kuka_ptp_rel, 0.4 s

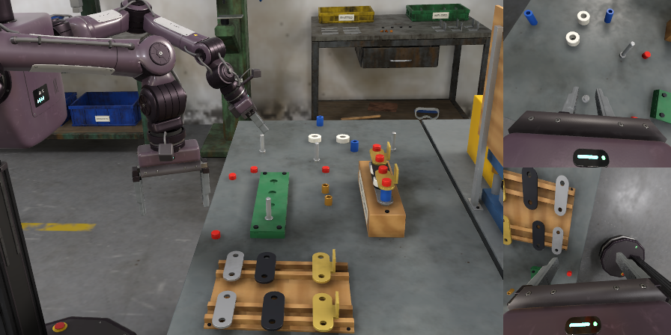R joints 128 47 -131 98 -76 23 26, 503 -295 180, 0 0 -100, -95 -31 0, 110. L joints 101 64 -117 95 -46 -21 -48, 613 384 87, 56 14 -82, 26 -97 1, 32. Torso joints 714. Base. Camera 770 -1226 684, -11 90 -41, 99 10 -4

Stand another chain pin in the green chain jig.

L: PTP_REL {A1 -4.28, A2 -1.40, A3 -0.97, A4 -2.03, A5 5.07, A6 -1.07, A7 -1.02}
